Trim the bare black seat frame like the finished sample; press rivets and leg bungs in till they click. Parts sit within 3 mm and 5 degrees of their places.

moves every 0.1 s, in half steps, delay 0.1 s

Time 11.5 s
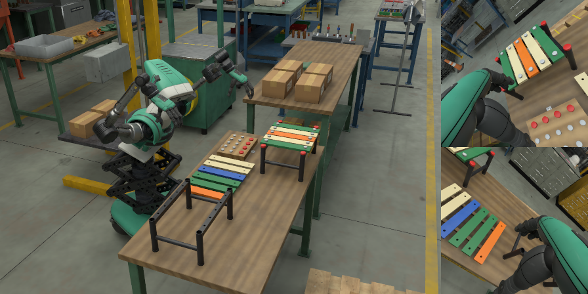C529 R440706689500600500594500466096t515488623i521606624m504606625r487607622l472604602e363721701 L524709776500600500406500534096t515512623i521394624m504394625r487393622l472396602e487706855

hold
R498494501 L498492501
R494480502499500498500e494482502 L494478502499500498500e506500491
R492464503e487466502 L492462503e508492487
R492452503e483448504 L492450503e500478486
R495448503e486440507 L494444502e495472482
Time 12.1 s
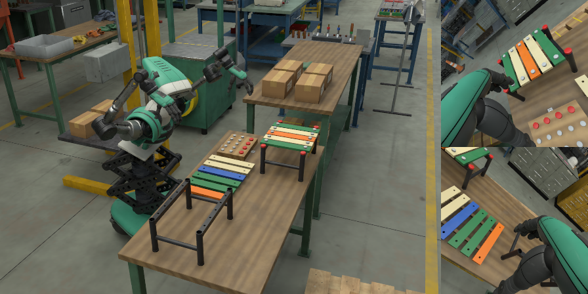C529 R438698689501600499594499466096t515488623i521606624m504606625r487607622l472604602e361714703 L523701776500600499406501534096t515512623i521394624m504394625r487393622l472396602e487703853

R498448501e486438507 L498446501500500500500e490468482
R500452500e486442507 L503452501e489466488
R502456499e485448506 L502460499e490466492
R500460500e486450505 L500462500e489466495
R500462500e486450505 L500462500e488466494
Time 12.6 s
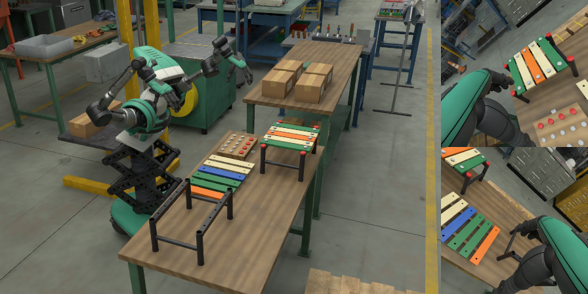C529 R438685690501600499594499466096t515488623i521606624m504606625r487607622l472604602e357697705 L523688776500600499406501534096t515512623i521394624m504394625r487393622l472396602e484694849

R502464499e486452505 L500462500e490468492
R502462499e488450504 L502462499e489468491
R503458501e489448505 L503462498e488466489
R504460499e491448504 L503464498e488468489
R504464499e491450504 L504466499e488470489
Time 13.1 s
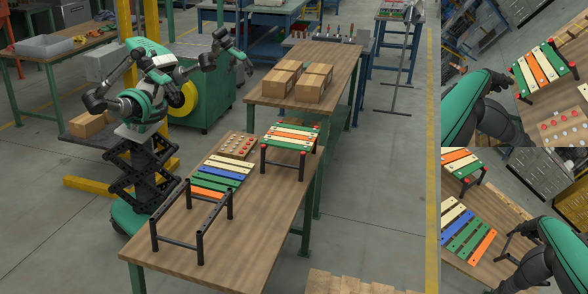C529 R438674689500600499594499466096t515488623i521606624m504606625r487607622l472604602e354683706 L523678776500600500406500534096t515512623i521394624m504394625r487393622l472396602e481684846

R504472499e491456501 L504474499e490478490
R504484499501500502500e493470497 L504486499e495492489
R505496497 L503498498501500502500e498504487
R503502498
hold
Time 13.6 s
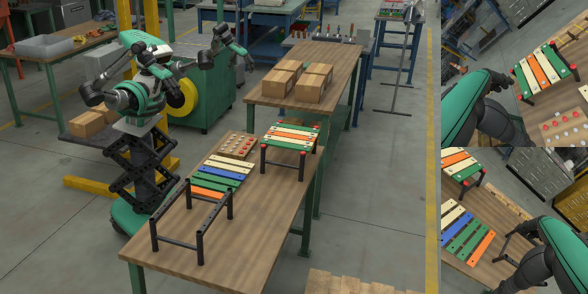C529 R440671689499600500594500466096t515488623i521606624m504606625r487607622l472604602e353676706 L524675776499600500406499534096t515512623i521394624m504394625r487393622l472396602e479683844

hold
hold
hold
R498498501 B501496500
B502489499
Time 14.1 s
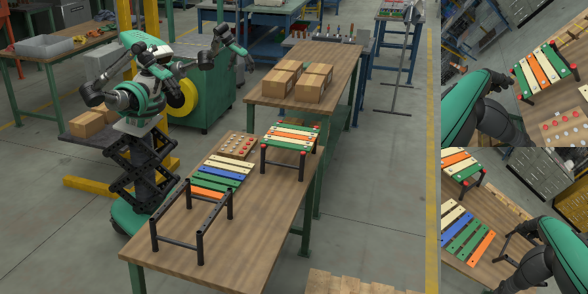C529 R439671689500600499594500466096t515488623i521606624m504606625r487607622l472604602e353676705 L524675776499600500406499534096t515512623i521394624m504394625r487393622l472396602e479682843

B504482499
B506476499
B507470498
B508465498
B510459498
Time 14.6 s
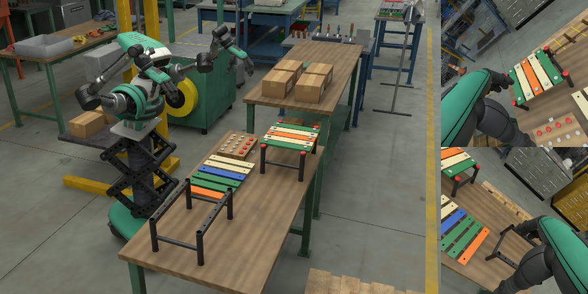C529 R437671674500600500594500465096t515488623i521606624m504606625r487607622l472604602e350676691 L522675760499600500406499535096t515512623i521394624m504394625r487393622l472396602e477682828

B511454498
B512449497
L499500496 B513445497
B514441496
B514438496
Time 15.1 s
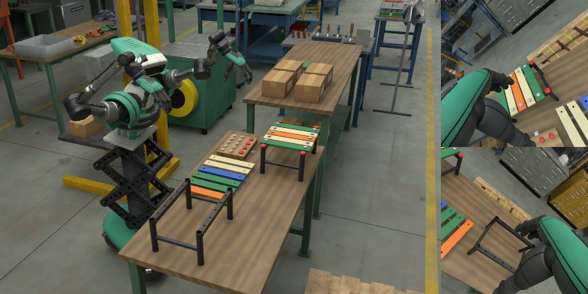C529 R432671645500600500593500464096t515488623i521606624m504606625r487607622l472604602e345676663 L518675730499600500407499536096t515512623i521394624m504394625r487393622l472396602e474682798

B515436496
B516434497
B516432496
B516431496
B516432496
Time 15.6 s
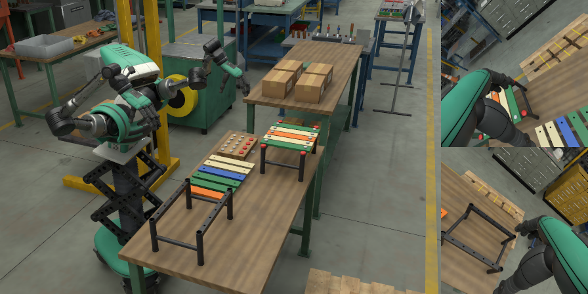C529 R424671607500600500593500463096t515488623i521606624m504606625r487607622l472604602e338676626 L512675690499600500407499537096t515512623i521394624m504394625r487393622l472396602e469682760

B516433497
B515434496
B515435496
B515438497
B514441497
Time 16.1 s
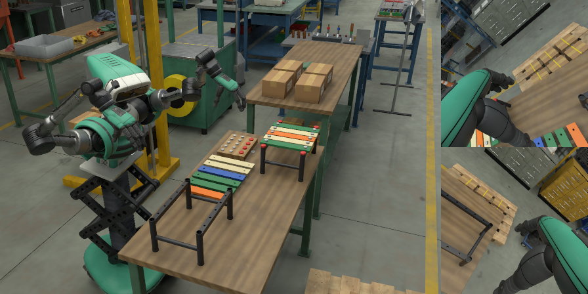C529 R416671569500600500592500462096t515488623i521606624m504606625r487607622l472604602e331676590 L505675652499600500408499539096t515512623i521394624m504394625r487393622l472396602e463682722

B513444497
B512448497
B511454497
B510459497
B509464498
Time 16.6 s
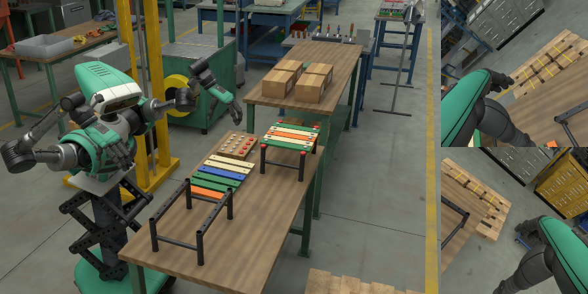C529 R410671541500600500592500460096t515488623i521606624m504606625r487607622l472604602e325676563 L500675623499600500408499540096t515512623i521394624m504394625r487393622l472396602e459682694

B507470499
B505476499
B504482499
B503489499
B501495499
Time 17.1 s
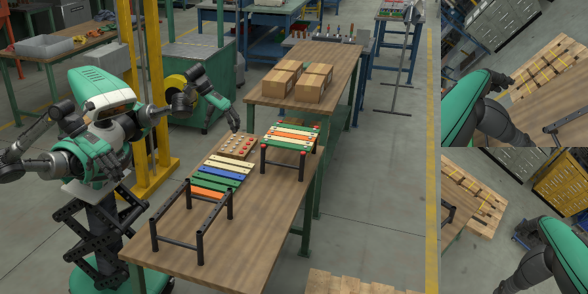C529 R407671528500600500592500460096t515488623i521606624m504606625r487607622l472604602e322676551 L497675610499600500408499540096t515512623i521394624m504394625r487393622l472396602e456682681

hold
hold
hold
hold
hold
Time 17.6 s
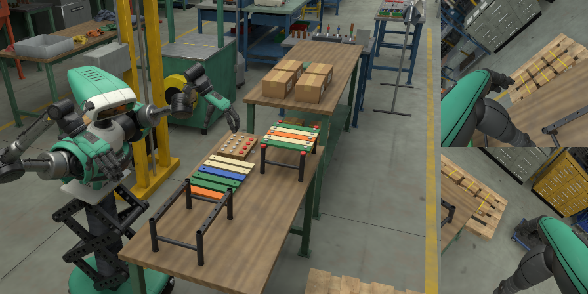C529 R407671529500600500592500460096t515488623i521606624m504606625r487607622l472604602e322676551 L497675610499600500408499540096t515512623i521394624m504394625r487393622l472396602e456682681

hold
Li501500500r500507501l500501501
Li502500500m501500500r500533498l502518507
Li502500500m502500500r502561474l505549500
Lr502555453l507563474
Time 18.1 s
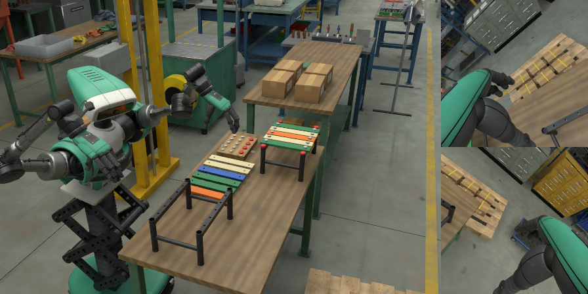C529 R407671529500600500592500460096t515488623i521606624m504606625r487607622l472604602e322676551 L497675610499600500408499540096t515512623i523395624m505394625r486430618l473417609e456682681

Lr504531452l505544454
Li501500500r502506471l503515461
Lr500501491l501501482
Lr500500494l501500493
R495508493500504500500 L498510508500506500500t500495501i500508501m500505500l501500496
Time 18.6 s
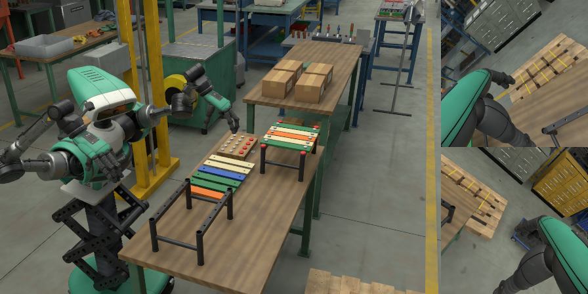C529 R407671529500600500592500460096t515488623i521606624m504606625r487607622l472604602e322676551 L497675610499600500408499540096t515512623i524395624m506394625r490460569l479462563e456682681

R484528480500514500500 L495532528500518500500t500490501i500514501m500511500r500500497e535532554
R473548468500524500500e492524488 L495554545500528500500t500489501i500514501m500512500e547542586
R463560460500532500500e490582471 L491568554500534500500t500487500i500511500m500512500e544556596
R458562461500532500500 L491572554501534502500t500488500i500511500m500512500
R466552465500526500500 L491556543501528502500t500487500i500511500m500512500
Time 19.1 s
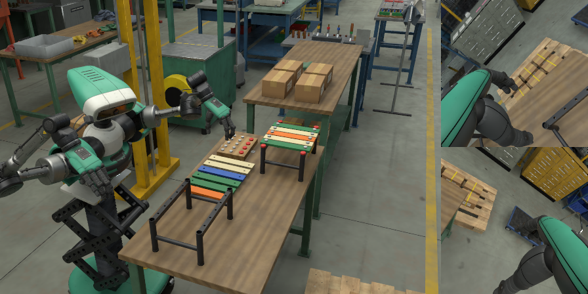C529 R399683521500600500581500441096t515488623i521606624m504606625r487607622l472604602e320694545 L495689621500600500421500561068t515496624i524414626m506410625r490460566l479461560e466695700

R472542473498522501500 L492546535499524503500t500488500i500504500m500512500
R474536479498520501500 L494542533499522503500t500495500i500505500m500505500
R475532485499518503500e517554493 L496538529500518500500t500497500m500504500e506524523
R475530485499514503500e477520509 L497530527500516500500i500502500e503528532
R471530486499514503500e471516510 L494526523500514500500t500492499i500504499m500505499r500500498l500500498e501524533
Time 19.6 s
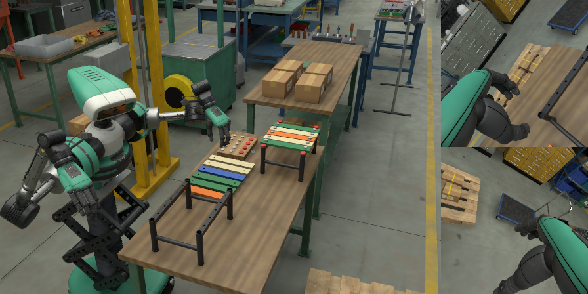C529 R393693515501600500569500428096t515488623i521606624m504606625r487607622l472604602e327713539 L494700629500600500434500575049t515486624i524422626m506421625r490460566l479461560e468706712

R471530486501514502500e477524509 L494528523501514502500t499500500i500501500m501500500r499500500l500500499
R475526485498512501500e480520509 L496526519501514502500t500499500m501500500r500500501
R466536482498516501500e473532514 L496540529500520500500t500502500r500500501l500500501
R448550477501524502500e468546520 L492554542500528500500i500499500
R433560476501528502500e457556529 L490566553500532500500
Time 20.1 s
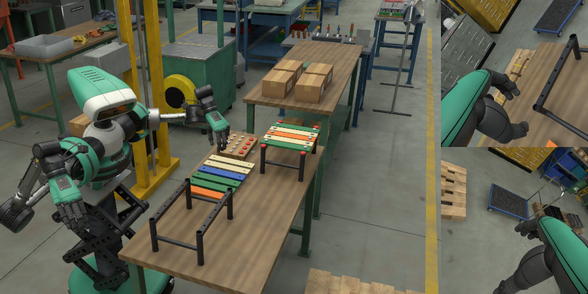C529 R383703510500600500556500417096t515488623i521606624m504606625r487607622l472604602e320722543 L493710637500600500449500586046t515484624i524423626m507423625r490460566l478461559e468715722

R423560476500530500500e453558537 L490570556500536500500
R425558479500528500500e457552539 L491574557501538502500
R438548484500524500500e460536537 L491574557499536503500e468550563
R459532490501516502500e468516527 L491576557498536501500e465546558
R482514495501508502500e485506513 L491576557500538500500
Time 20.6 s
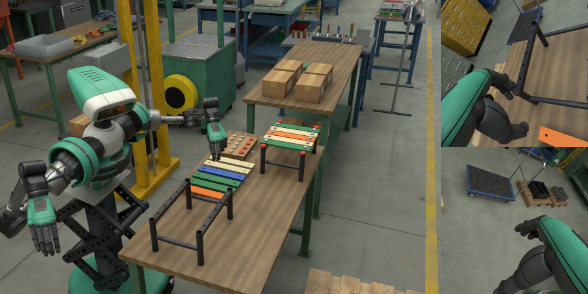C529 R365717505500600500536500407096t515488623i521606624m504606625r487607622l472604602e309733553 L490731653500600500481500598046t515484624i524422625m507423625r490460566l478461560e460728741

Re495500503 L491574557500538500500
L491574557501538502500
L491574557501538502500
L491574557500536500500
L491574554500536500500
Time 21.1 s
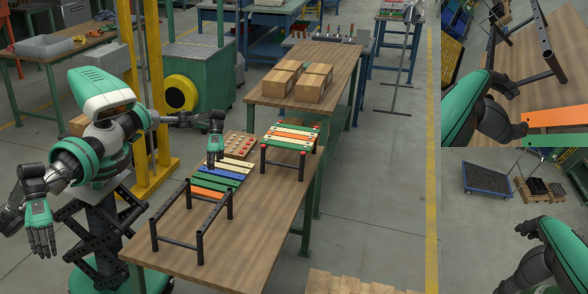C529 R365717505500600500535500406096t515488623i521606624m504606625r487607622l472604602e309733553 L487751668500600500516501599046t515484624i524422625m507423625r490460566l478461560e449733755

L492570552502538499500
L493566546502536499500
L493566539500528500500
L496564529501520502500
L498558521
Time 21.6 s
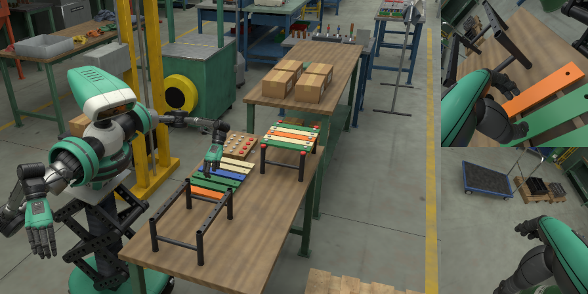C529 R365717505500600500535500406096t515488623i521606624m504606625r487607622l472604602e309733553 L485770680500600500543500590046t515484624i524422625m507423625r490460566l478461560e443735760

L498544511
L499522506
L500504500
hold
hold
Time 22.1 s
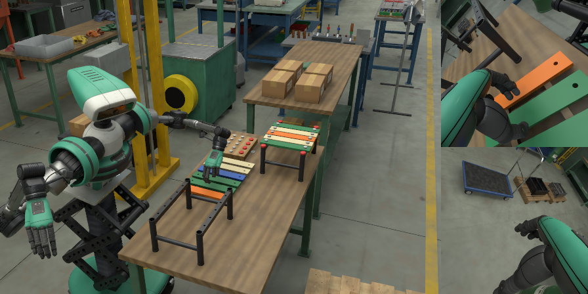C529 R365717505500600500535500406096t515488623i521606624m504606625r487607622l472604602e309733553 L485776681499600500544500590046t515484624i524422625m507423625r490460566l478461560e442736761

hold
L498518501
L498534504499498498500
L498538504
L499532503500498500500
L500528500
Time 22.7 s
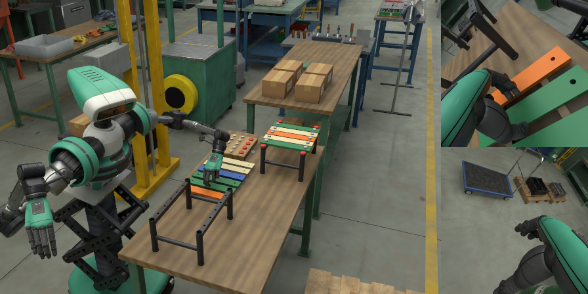C529 R365717505500600500535500406096t515488623i521606624m504606625r487607622l472604602e309733553 L485782682500600500543500590046t515484624i524422625m507423625r490460566l478461560e441737761

L500524500
hold
L498506501
Lm499499501
Lt500495501i500505500m500504501
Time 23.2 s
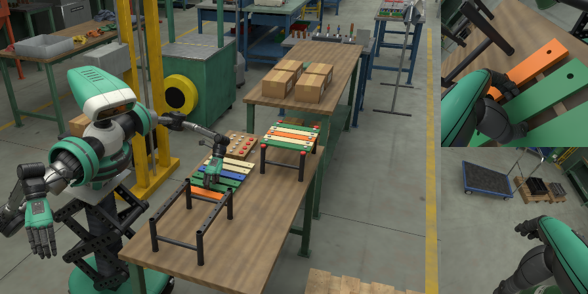C529 R365717505500600500535500406096t515488623i521606624m504606625r487607622l472604602e309733553 L485786682500600500543500590046t515484624i524422625m507424625r490460566l478461560e440738761

Lm500504500
Lt500495500i500505500m500505500
L500502500t500495499m500503499
Lt501484497i499507499m500508498r500500498l501500498
Lt502474493i498512497m499512496r500500497
Lt502470491i498514496m499514495r500500497l501500497
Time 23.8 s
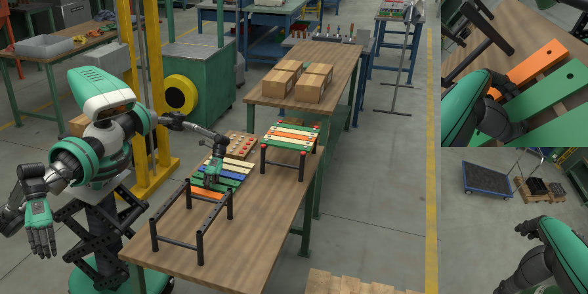C529 R365717505500600500535500406096t515488623i521606624m504606625r487607622l472604602e309733553 L485786682500600500543500590039t515480624i524426626m507426625r490460565l479461558e440738761

Li499515496m499516495r500500497l501500497
Lr500500497
Lr500500497l501500498
Lr500500497l500500498
L500492500
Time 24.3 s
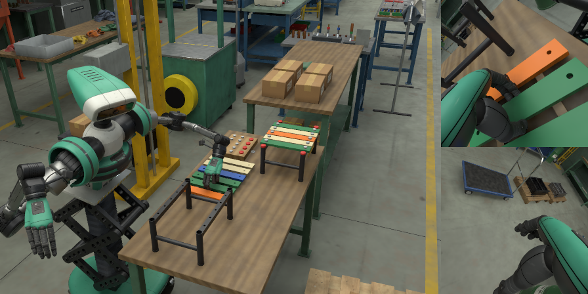C529 R365717505500600500535500406096t515488623i521606624m504606625r487607622l472604602e309733553 L485786682500600500543500590038t515480624i524427625m506426625r490460560l479461554e440738761

L500478500t503471492i498515497r500499497l500500498
L499450496
L498424487
L496408469r500499498l500499499
L494408449
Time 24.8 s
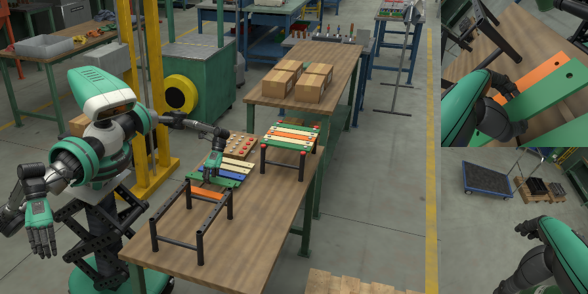C529 R365717505500600500535500406096t515488623i521606624m504606625r487607622l472604602e309733553 L484771679500600500543500590038t515480624i524427625m506427625r490459557l479461552e443736759

L493412434e545502452
L493412430500498500500m500514495r499498499l500499499
L491416426
L490424422
L489438413
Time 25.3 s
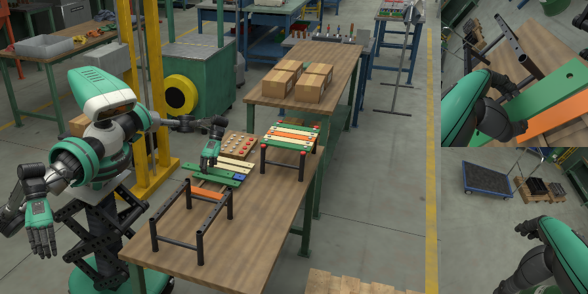C529 R365717505500600500535500406096t515488623i521606624m504606625r487607622l472604602e309733553 L482749659500600500542500591038t515480624i524427625m507427625r490457556l478459551e456736743

L486458403
L486476395500498500500
L487490393
L489496403
L491500424
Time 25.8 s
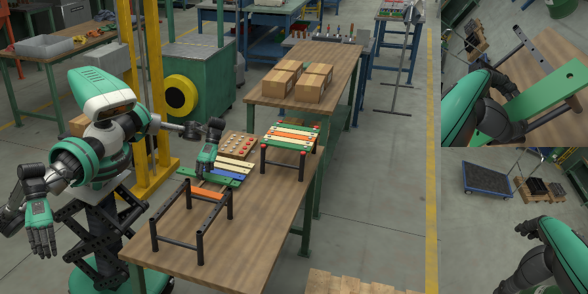C529 R365717505500600500535500406096t515488623i521606624m504606625r487607622l472604602e309733553 L479742632499600501542499591038t515480624i524427625m507427625r490457556l478459551e464734719

L494500453
L498500482
hold
hold
hold
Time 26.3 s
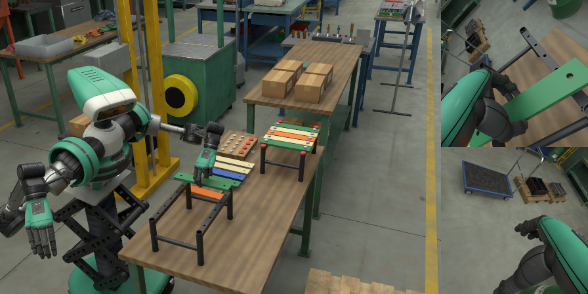C529 R365717505500600500535500406096t515488623i521606624m504606625r487607622l472604602e309733553 L478743626500600501541500591038t515480624i524427625m507427625r490457556l478459551e465734714

hold
L503516501498498501500
L504532499
L504534499498498501500
L503526501
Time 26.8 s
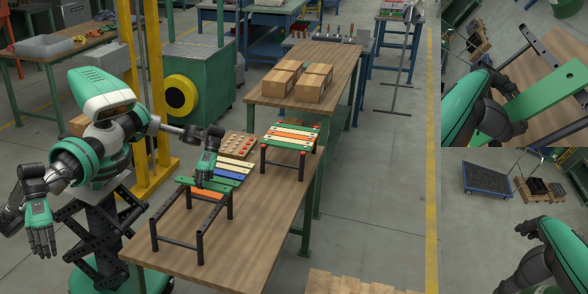C529 R365717505500600500535500406096t515488623i521606624m504606625r487607622l472604602e309733553 L479748625499600500540501592038t515480624i524427625m507427625r490457556l478459551e464737715

L501522502
L500520500t501478495i499511498m499511497l500499500
L499512498t500492499i500504499m500504499l500499500
Lt500501500i500499500m500499500l500501500
L499498498t500501500i500498500l500501500
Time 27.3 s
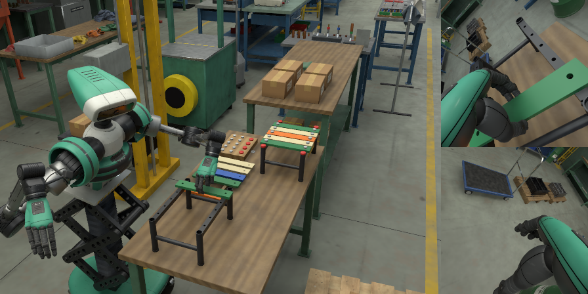C529 R365717505500600500535500406096t515488623i521606624m504606625r487607622l472604602e309733553 L479752625499600499540501592040t515482625i524426625m507426625r490457556l478458551e463739716

Lt500501500i500498500m500498500
Lt500501500i500498500m500498500
Lt500504500i500496500m500496500r500501501l501500501
Li500498500m500497500r500501502l501502503
Lt500502500m500499500r500502506l501501505
Lt500499500r500501504
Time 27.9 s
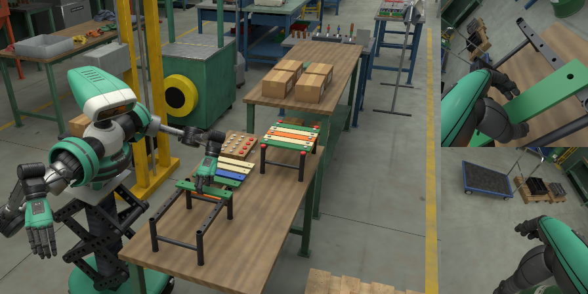C529 R365717505500600500535500406096t515488623i521606624m504606625r487607622l472604602e309733553 L479752625499600499540501592049t515486625i524422625m507422625r490458557l478461553e463739716

Ll501500502
L500498500r500502503l500500503
L500486500r500502503e504488502
L499470503t500499500r500501503
L503462515r500500502l501500502
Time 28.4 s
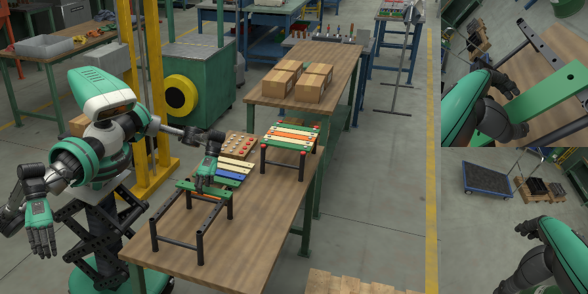C529 R365717505500600500535500406096t515488623i521606624m504606625r487607622l472604602e309733553 L479750625499600499540501592048t515485625i524422625m507422625r490461564l478461558e464737716

L509460530
L519466562r500499501
L527476588r500499501
L530490603500502500500
L531502605
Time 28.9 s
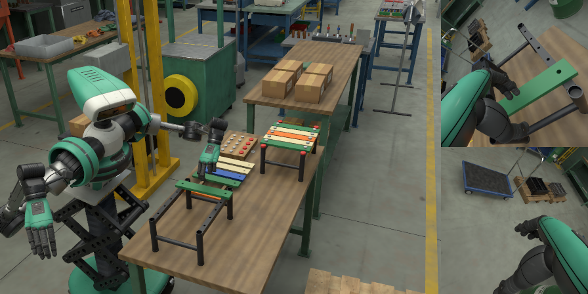C529 R365717505500600501535501406096t515488623i521606624m504606625r487607622l472604602e309733553 L483742640499600499540501592047t515484625i524422625m507422625r490460566l479461559e463734728

L530514603
L529522602503502501500
L529528599
L529532599e467490564
L529534599e467486562
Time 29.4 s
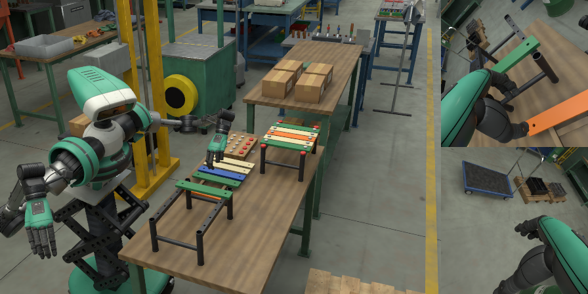C529 R365717505500600501535500406096t515488623i521606624m504606625r487607622l472604602e309733553 L492747668499600499541501591047t515484625i524422625m507422625r490460566l479461560e454734747

L529532599502502499500
L529534599
L530534596
L528536597
L529534599500502500500
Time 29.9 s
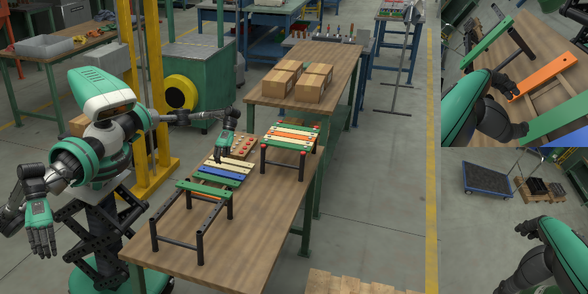C529 R365717505500600500535500406096t515488623i521606624m504606625r487607622l472604602e309733553 L500756695500600499542501591047t515484625i524422625m507422625r490460566l479461560e446730759

L529534599
L528534597503502501500
L530534596
L530536596
L526544591502502499500
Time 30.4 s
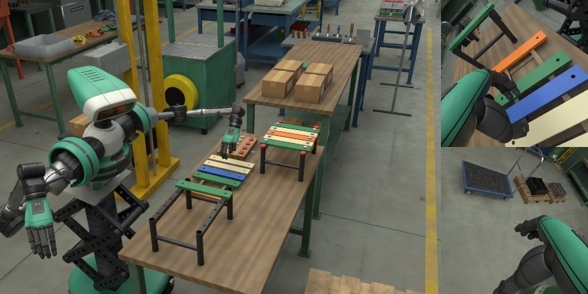C529 R365717505500600500535500406096t515488623i521606624m504606625r487607622l472604602e309733553 L508766722499600499543501590047t515484625i524422625m507422625r490460566l479461560e443729763

L524550581
L516550555
L509546528e504504492
L504528509
L501508502
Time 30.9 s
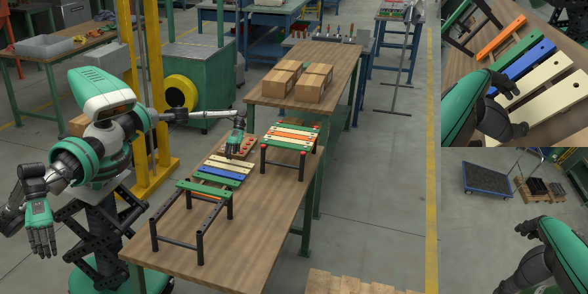C529 R365717505500600500535500406096t515488623i521606624m504606625r487607622l472604602e309733553 L512778738499600500544501590047t515484625i524422625m507422625r490460566l479461560e445730760

hold
hold
L498514501500498500500
L497530502
L497534502
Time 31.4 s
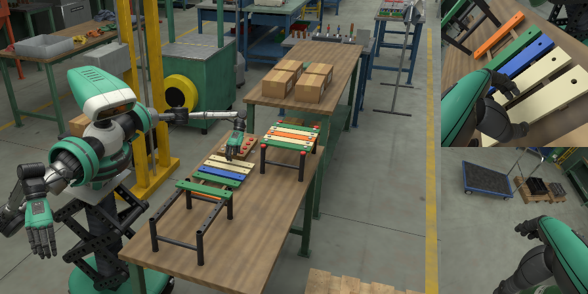C529 R365717505500600500535500406096t515488623i521606624m504606625r487607622l472604602e309733553 L512781738500600500544500590047t515484625i524422625m507422625r490460566l479461560e444731761

L498530501
L500518500
L500506500
hold
Lt500497500i500503500m500503500
Lt500495500i500505500m500505500
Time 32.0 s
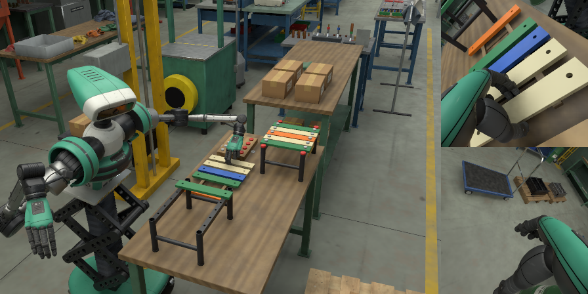C529 R365717505500600500535500406096t515488623i521606624m504606625r487607622l472604602e309733553 L512786738500600500543500590046t515484625i524422625m507423625r490460566l479461560e444733760

Lt500495500i500505500
Lt500500499i500505500m499500500
Lt500489498i499504499m500504499r500500499l500500499
Lt501478495i499509498m500509497r500500497l500500497
Lt503469492i498512497m500513496l501500497
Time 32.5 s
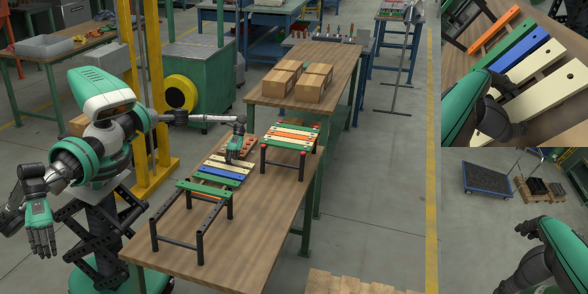C529 R365717505500600500535500406096t515488623i521606624m504606625r487607622l472604602e309733553 L512786738500600500544500590039t515481624i524426625m507426625r490460565l479461558e444733760

Lt503471492i499513497m499513496r500500497
Li499515497m499515496r500500497l501499498
Ll501500498
Lr500500497l500500498
L500496500t503471492r500499497l500500498
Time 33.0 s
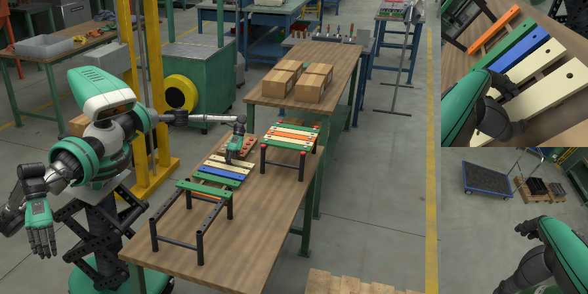C529 R365717505500600500535500406096t515488623i521606624m504606625r487607622l472604602e309733553 L512786738500600500543500590038t515480624i524427625m506427625r490460560l479460555e444733760

L500484500
L499466498r500499498l500499498
L495444486
L490426468500498500500r500499498l500499498
L481432440
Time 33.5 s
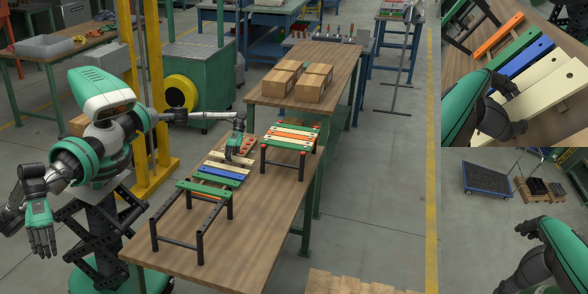C529 R365717505500600500535500406096t515488623i521606624m504606625r487607622l472604602e309733553 L511775735500600500543500590038t515480624i524427625m506427625r490459557l478459552e443729762

L472448417
L470458407r499499499l500499499
L470458404e504494499
L470456404
L471456406498498501500
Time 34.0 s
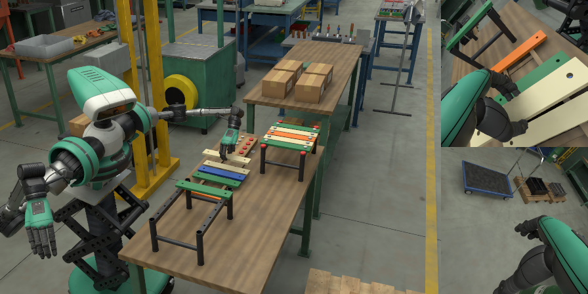C529 R365717505500600500535500406096t515488623i521606624m504606625r487607622l472604602e309733553 L503762710500600501543499590038t515480624i524427625m506427625r490458556l478458551e443728763

L471456406
L470456404
L470456404
L471458406
L470458404499498498500
